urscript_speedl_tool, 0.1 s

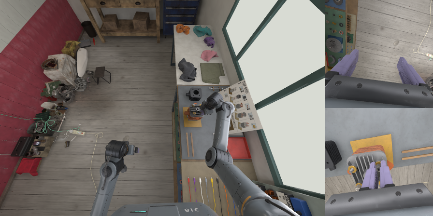R 313 779 305, 0 100 0, 1 0 -100, 12. L -203 719 26, 0 100 0, -100 0 -3, 94. Base. Head -2 66. Camera 1008, 0 92 40, 100 0 0

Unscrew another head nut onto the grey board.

speedl(in_tool([-0.004, -0.002, -0.005, 0.01, 0.00, -2.04]), a=5) # right
rq_move(255) # right
speedl(in_tool([0.000, 0.000, 0.000, 0.00, 0.00, 0.00]), a=5) # left
rq_move(0) # left
set_base([0.000, 0.000, 0.00])
set_head([0.00, 0.00])
